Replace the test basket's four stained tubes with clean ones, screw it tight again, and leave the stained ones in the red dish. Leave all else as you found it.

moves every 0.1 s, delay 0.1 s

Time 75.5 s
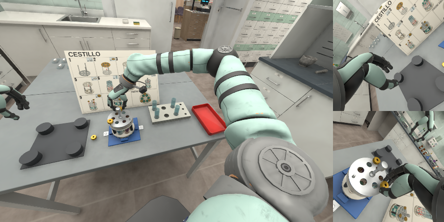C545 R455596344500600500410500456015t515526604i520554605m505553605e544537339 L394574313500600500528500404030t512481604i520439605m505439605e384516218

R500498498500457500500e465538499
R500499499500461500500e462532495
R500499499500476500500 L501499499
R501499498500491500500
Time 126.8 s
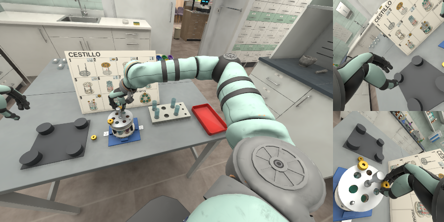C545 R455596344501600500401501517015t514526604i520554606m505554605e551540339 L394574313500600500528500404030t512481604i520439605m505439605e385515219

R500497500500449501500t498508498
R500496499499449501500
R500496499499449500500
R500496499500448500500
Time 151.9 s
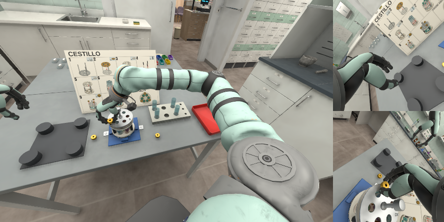C545 R451595325500600500401500487017t515525604i520555605m506555605e546554340 L394574313500600500528500404030t512481604i520439605m505439605e385515219

R500498498500550501500
R500498498500551501500
R500498498500551500500
R499498498500551499500i500499500
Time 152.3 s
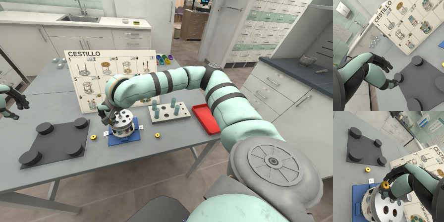C545 R451596325500600499419500559019t515524604i520556605m506556605e539548340 L394574313500600500528500404030t512481604i520439605m505439605e385515219

R499498498501551499500t501501500
R500498498501550499500
R501497499501547499500
R501497499501530499500
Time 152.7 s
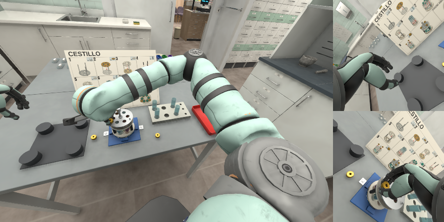C545 R451596325499600499483501599018t515524604i520555605m506556605e521537335 L394574313500600500528500404030t512481604i520439605m505439605e385515219

hold
hold
hold
hold
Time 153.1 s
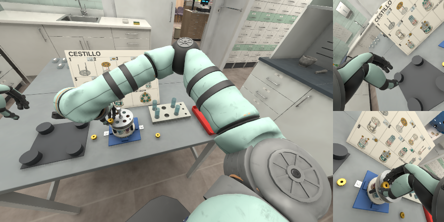C545 R451595325500600500509500600018t515524604i520555605m506556605e514531332 L394574313500600500528500404030t512481604i520439605m505439605e385515219

Rt499500500
R502499499
hold
hold
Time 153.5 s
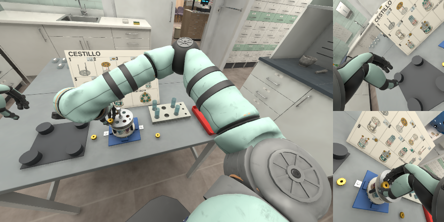C545 R451595325500600500509500600018t515524604i520555605m506556605e514531332 L394574313500600500528500404030t512481604i520439605m505439605e385515219

hold
Rt498503500i500501500m500495500
Ri499499500m500498500
Rt499504499m500499499
R501499499500496500500
R501499499500478500500t500506499i500497500m500497499
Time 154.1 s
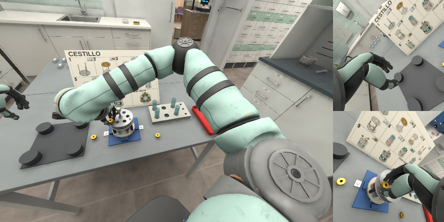C545 R451595325500600500508500600017t514525604i520555605m506555605e514531332 L394574313500600500528500404030t512481604i520439605m505439605e385515219

R501499500500459500500t500506499i500496499m499496499
R502499500500451500500t500506499i500495499m500495499
R502499500500449501500t500507498
R502499500500449501500t500509497i499495499m500495498
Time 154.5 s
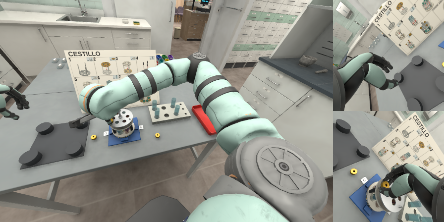C545 R451596325501600500450501587015t514526604i520554605m505554605e526541337 L394574313500600500528500404030t512481604i520439605m505439605e385515218

R501499500500449501500
R501499500500449501500
R501499500500449501500
R501499500499449500500e510515499
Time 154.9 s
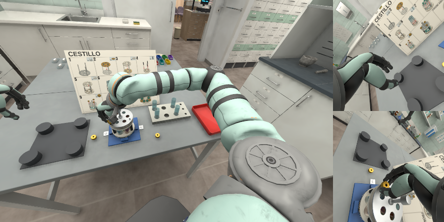C545 R451596325501600500404501527015t514527604i520554605m505554605e543551340 L394574313500600500528500404030t512481604i520439605m505439605e385515219

R500499500499453501500
R500498500499470502500
R500498499
R500499499500498500500
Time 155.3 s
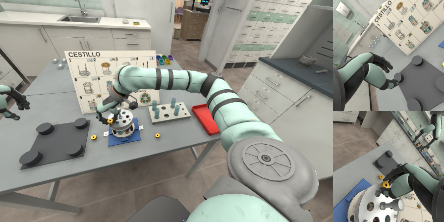C545 R451596325500600500404500472015t515526604i520554605m505554605e546556340 L394574313500600500528500404030t512481604i520439605m505439605e385515219

Rt499506499i499497499m500497500
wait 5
R500499500
hold
hold
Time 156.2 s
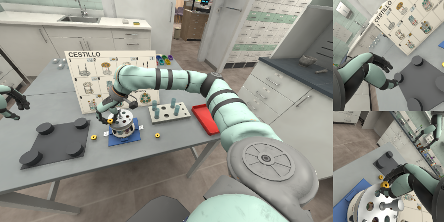C545 R451596326500600500404500472015t515526605i520554605m505554605e545557340 L394574313500600500528500404030t512481604i520439605m505439605e385515219

R500499499500501500500t499506498i500497499m500498499
R500499499500506500500t500502500i500499500m500499500
R501499499500523500500t500499500i500501500m500501500
R501499499500541499500t500499500i500502500m500502500
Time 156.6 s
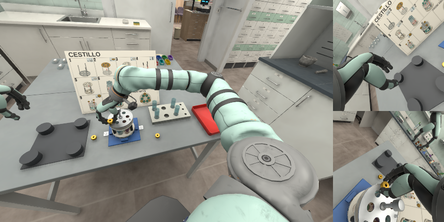C545 R451596326500600500402500481016t515525605i520554605m505554606e545556340 L394574313500600500528500404030t512481604i520439605m505439605e385515219

R501499498500548500500t500498500i500502500m500502500
R500498498500550501500t500498500i500502500m500502500
R500498498500551500500
R500498498501551500500i499500500
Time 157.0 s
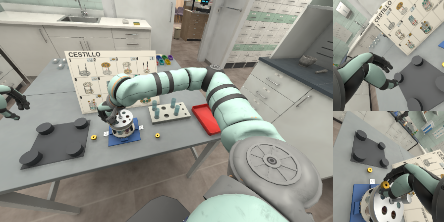C545 R451596325500600499414501551021t514523605i520557605m505556606e543550340 L394574313500600500528500404030t512481604i520439605m505439605e385515219

R499498499501551500500t499499500i500499500
R499498499500551499500
R500498498500550499500
R501498498501547499500
